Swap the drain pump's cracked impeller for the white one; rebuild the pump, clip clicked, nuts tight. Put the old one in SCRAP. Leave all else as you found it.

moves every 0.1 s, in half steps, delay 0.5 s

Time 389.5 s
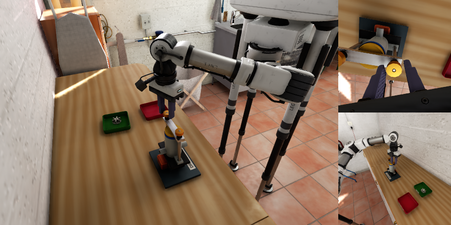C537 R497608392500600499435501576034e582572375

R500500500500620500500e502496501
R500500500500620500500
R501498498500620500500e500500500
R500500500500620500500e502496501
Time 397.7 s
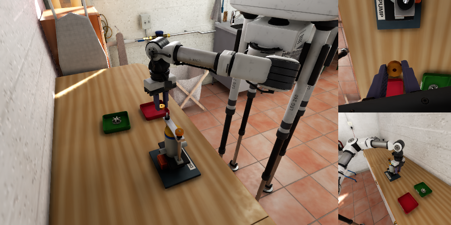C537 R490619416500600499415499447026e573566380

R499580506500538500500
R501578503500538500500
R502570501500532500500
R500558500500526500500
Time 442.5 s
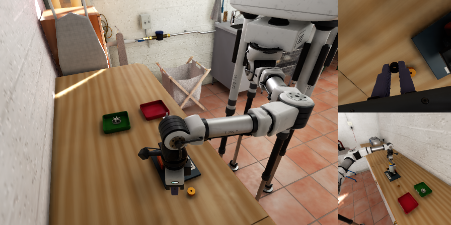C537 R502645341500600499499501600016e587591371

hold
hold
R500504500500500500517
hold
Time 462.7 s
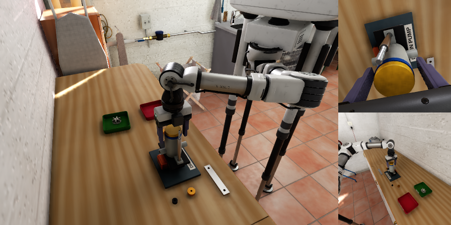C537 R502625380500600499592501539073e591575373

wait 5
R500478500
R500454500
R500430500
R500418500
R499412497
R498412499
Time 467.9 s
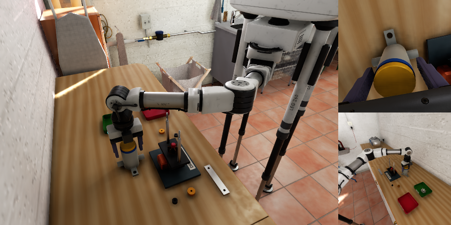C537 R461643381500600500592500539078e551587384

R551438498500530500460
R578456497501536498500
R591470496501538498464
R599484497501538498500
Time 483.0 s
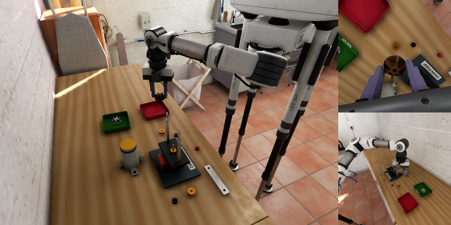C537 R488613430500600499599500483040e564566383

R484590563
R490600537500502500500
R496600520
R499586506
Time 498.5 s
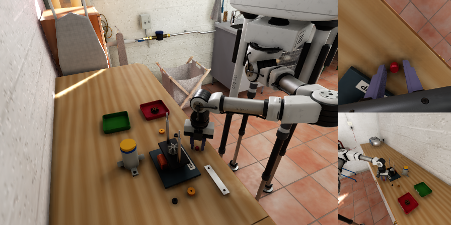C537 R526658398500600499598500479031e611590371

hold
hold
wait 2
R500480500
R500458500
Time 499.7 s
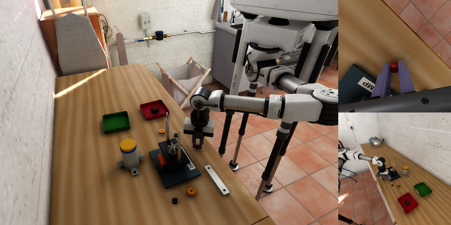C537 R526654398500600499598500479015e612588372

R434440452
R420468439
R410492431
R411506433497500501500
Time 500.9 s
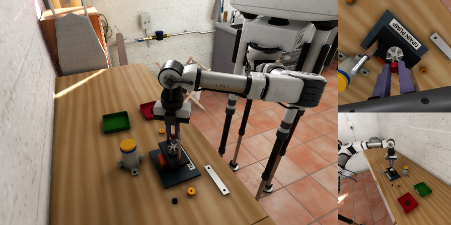C537 R501624380500600500598500479015e591576373

hold
R500508500
R500516500
R500522500
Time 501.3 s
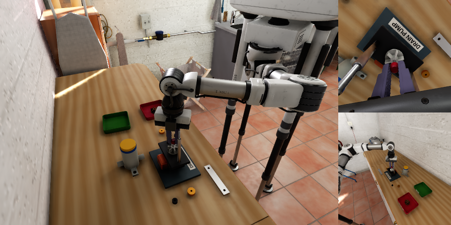C537 R502629380500600499598500479015e591578373

R500520500
R500514500
hold
hold
hold
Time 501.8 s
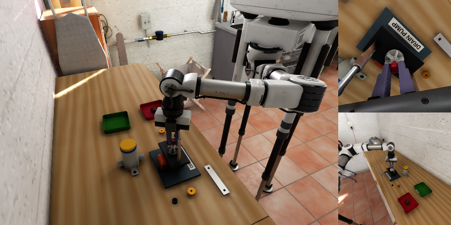C537 R502631380500600499598500479015e591578372

R500506500
R500512500
R500518500
R500524500
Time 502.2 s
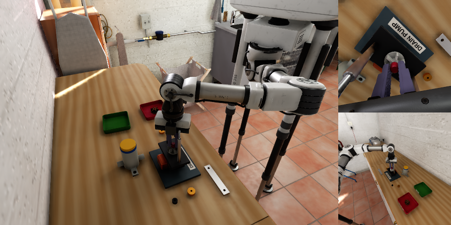C537 R502633380500600499598500479015e591580372

R500530500
R500534500
hold
hold
hold
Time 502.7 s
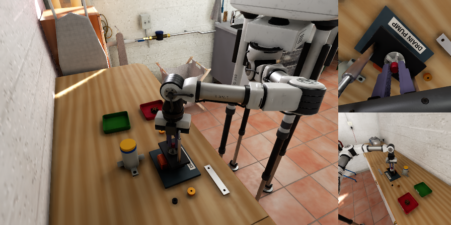C537 R502634380499600499598500479015e591580372

hold
R500516500
R500506500
R500500500
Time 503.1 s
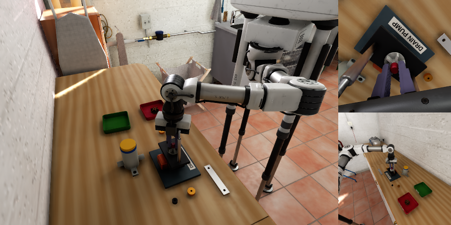C537 R502635380499600498598501479015e591581372

R500498500
R500496500
hold
hold
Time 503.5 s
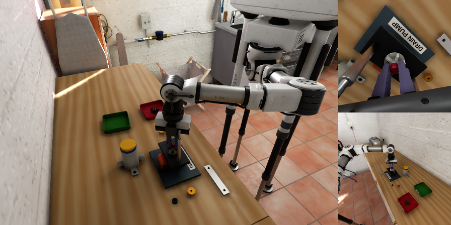C537 R502635380499600499598500479015e591581372

R500496500500500500516
hold
hold
hold
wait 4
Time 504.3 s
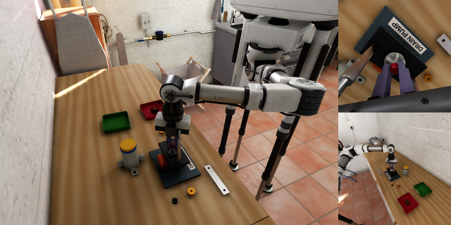C537 R502635380500600499598500479015e591580372

R502480501
R500458500
R500438500
R493438501500498500540
R464454502500484500540
R431478503500470500540
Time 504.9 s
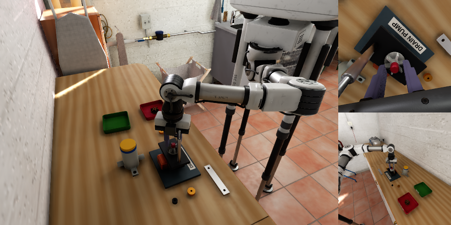C537 R502634380500600499598500479031e591580372

R408500502500462500540
R401510503500460500540
R399514502500458500536
R401516503499458502500
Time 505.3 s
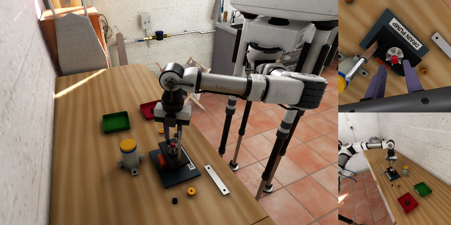C537 R501624380500600499598500479031e591575373

R405520503497460501500
R414522502497464501500
R436526501499472502500
R461526500499480502500
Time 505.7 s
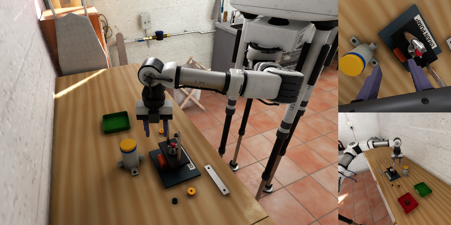C537 R485622380500600500600500503056e575573377

R483516499
hold
hold
R500502500500500500500
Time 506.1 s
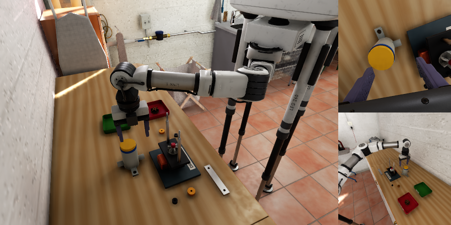C537 R466625381500600499595500530078e556576384

hold
R500508500
R500518500
R500530500
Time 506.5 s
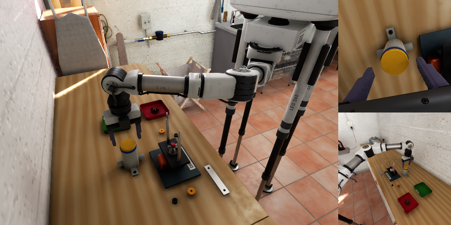C537 R461628381500600499592500538078e551578386

R500538500
R500540500
R502542501
R502538501
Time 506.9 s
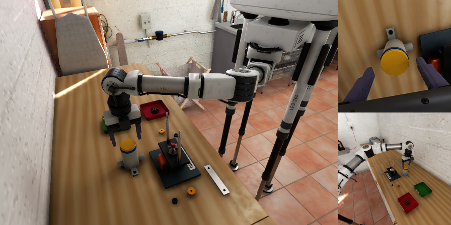C537 R461629381500600499592500539078e551578386

R500532500
R500520500
hold
R500502500
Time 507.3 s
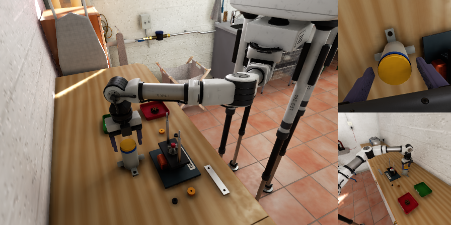C537 R461637381500600499592500538078e551581385

hold
R500500500500500500460
R500500500500500500460
R500500500500500500460
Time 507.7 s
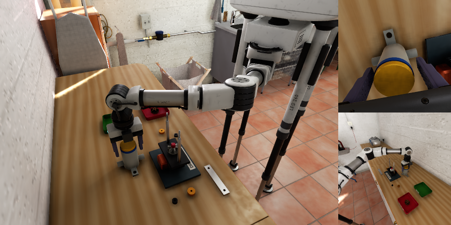C537 R461642381500600499592500538078e551584384

hold
R500500500500500500460
R500500500500500500460
R500500500500500500490
R500500500500500500490
R500500500500500500490
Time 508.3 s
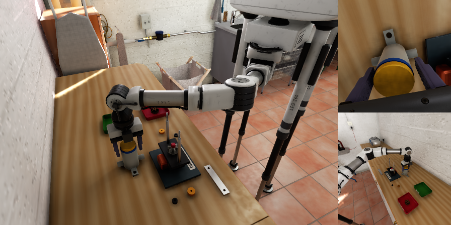C537 R461642381500600499592500539065e551584384

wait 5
R500480500
R500456500
R498424499
R500402500
R498388499
R500386500
R506386501
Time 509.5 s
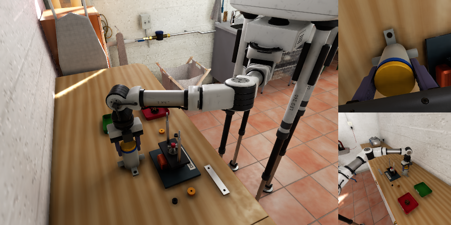C537 R461642381500600499592500539058e551584384

R517388501
R538398497
R558410497
R580428496
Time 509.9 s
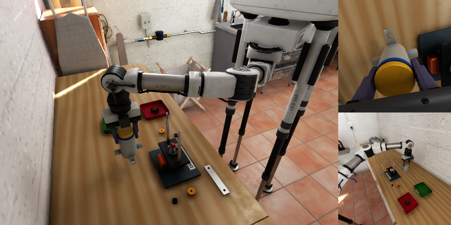C537 R461624381500600499592500538058e550576387

R595444497
R605458495
R606466496503498499500
R597474496
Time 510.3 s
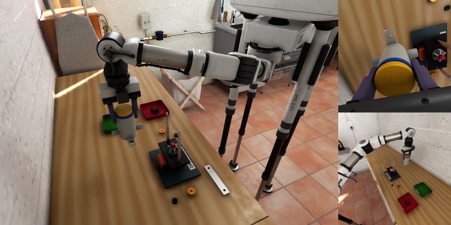C537 R465602381500600499592500538058e552566390

R583484499
R559496499e560490493
R538506499
R518508499
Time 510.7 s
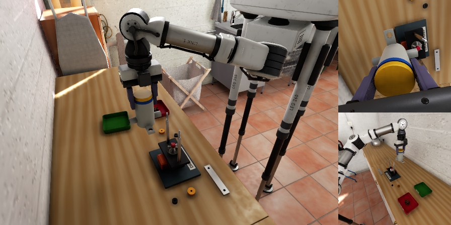C537 R482589381500600499592501538058e569558385

hold
hold
hold
R500512500
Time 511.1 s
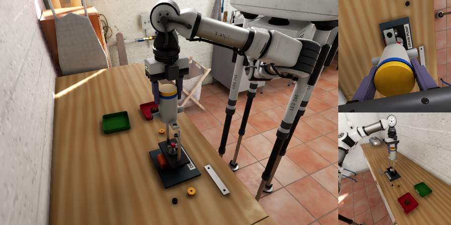C537 R499586380500600499592501539058e585556382

R500524500500502500500
R501532498
R501532498
R500532500
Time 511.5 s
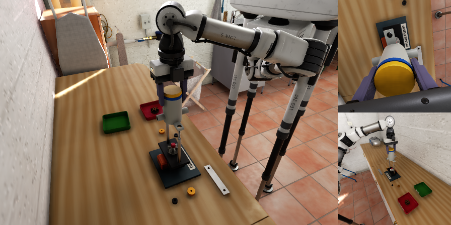C537 R502587380500600500592500539058e588556382

R499532502
R500530500
R500526500
R502516501
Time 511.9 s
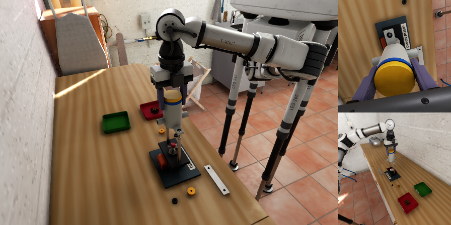C537 R502592380500600500592500538058e588557381

hold
hold
hold
R500520500
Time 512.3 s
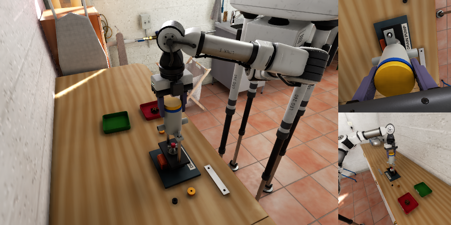C537 R502598380500600500592500538058e589560379

R500544500
R500566500
R500574500
R500580500
R502578501
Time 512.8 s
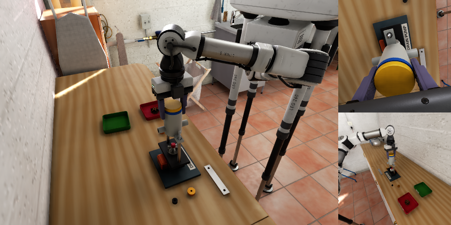C537 R502600380500600500592500538058e590561379

R502564501
R500544500
R499522502
hold
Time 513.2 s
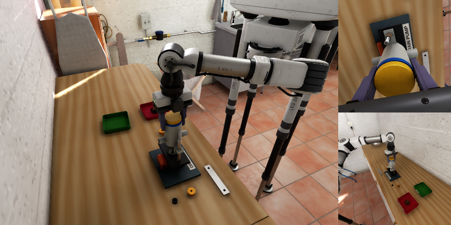C537 R502613380500600500592500538058e591566376

hold
hold
R500504500500500500520
hold
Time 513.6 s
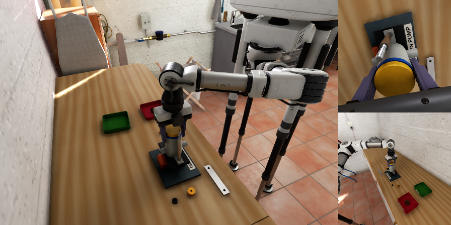C537 R502625380500600499592500538058e591572374

hold
hold
hold
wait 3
R500480500
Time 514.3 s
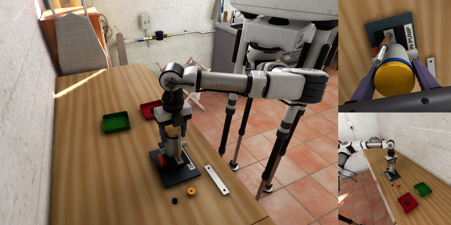C537 R502625380500600499592500538069e591573374

R500456500
R500434500
R501422498
R513414490
R531410483500500500462
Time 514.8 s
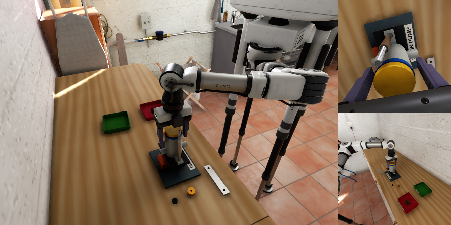C537 R502626380500600499592500538078e591573374

R558432471
R581462459
R596494450
R600514450
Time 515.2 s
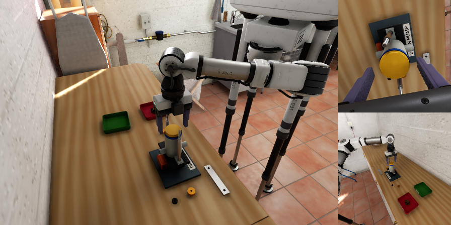C537 R502612380500600499592501538078e591568376

R598532451
R590550454
R572572464
R552594475e556542502
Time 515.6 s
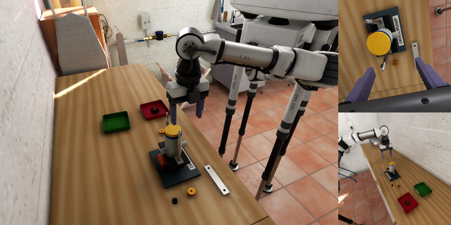C537 R515600373499600499592501538067e600563377

R530608487e536546498
R513614495
R503614499500498500500
R500612500
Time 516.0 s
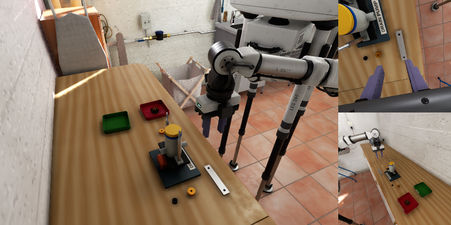C537 R534608364499600499592501538040e619568378

R499602502
R499590502
R500566500
R500544500
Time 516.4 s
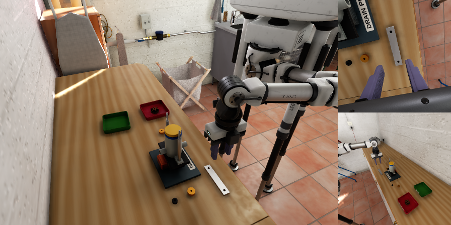C537 R539629361500600499592500538040e627578378

R500522500
hold
hold
hold
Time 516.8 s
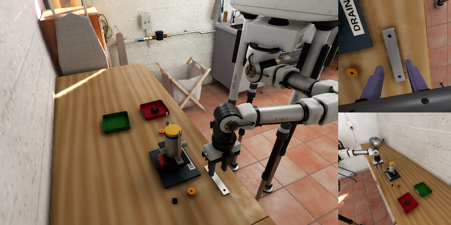C537 R539649361500600499592500539040e628588376

hold
R500510500
R500520500
R502526501
R500522500
R500514500
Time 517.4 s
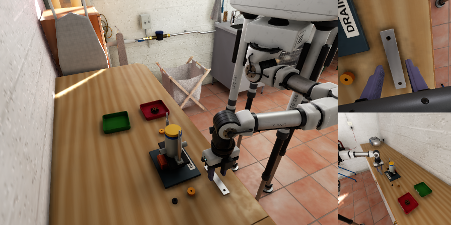C537 R539653361500600499592501539040e628591375

hold
hold
R500498500500502500460
hold
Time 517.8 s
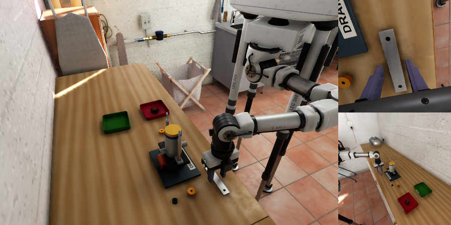C537 R539657361500600499592500539040e628592375

hold
hold
hold
hold
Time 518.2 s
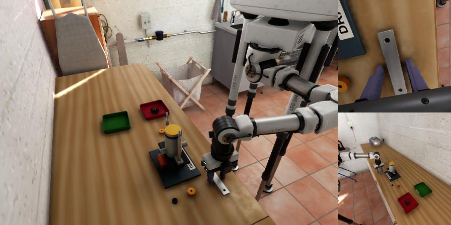C537 R539658361500600499592501539040e628593375

hold
hold
R500480500
R500456500
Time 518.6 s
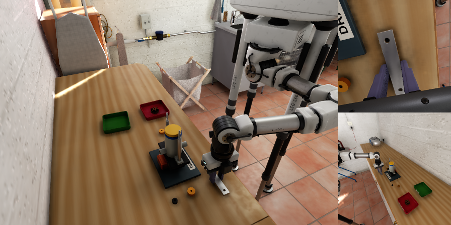C537 R539658361500600499592500539023e628593375

R501422498
R500400500
R498386499
R497386501
R487388505
R470390513
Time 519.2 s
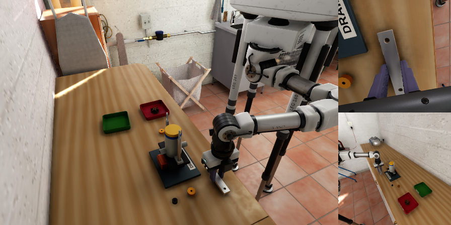C537 R539654361500600499592501539023e628591375

R450400524
R436414533
R422428540
R414438543
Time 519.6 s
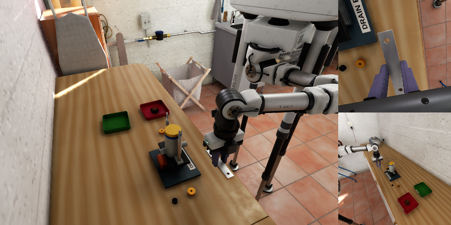C537 R539633361500600499592501539023e628580377

R408446545500498500500
R411452544
R416468542
R430486535
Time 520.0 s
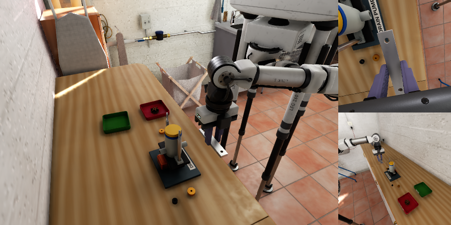C537 R530613366500600499592500538023e618570377

R453510523
R476522511
R492520503
hold
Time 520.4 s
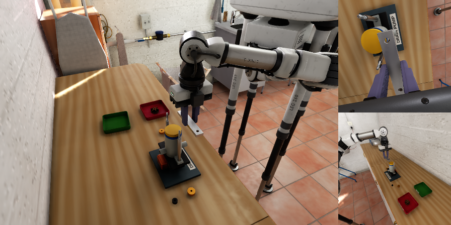C537 R512601375500600500592500539023e600563378

hold
hold
R502508501
R502514501500502500500
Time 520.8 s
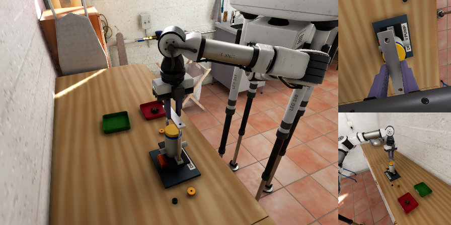C537 R502601380500600499592500539023e590562378

R502520501
R500518500
R500512500
hold
